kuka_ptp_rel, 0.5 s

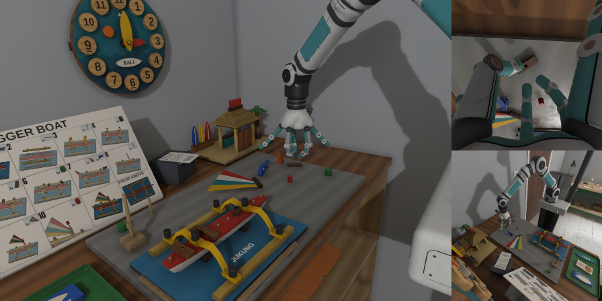R joints 25 39 93 0 49 -155, 584 -247 68, 0 0 -100, -63 78 0, 31, tips 0 -24 146, 111 -36 131, 14 19 147, -13 19 146, -111 -36 131. Torso joints 660. Base. Camera 119 589 432, 64 -69 -35, -75 -66 -6

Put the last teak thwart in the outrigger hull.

PTP_REL {A1 -0.20, A2 1.02, A3 -0.06, A4 -0.01, A5 -0.94, A6 0.21}
GRIP(31.4)
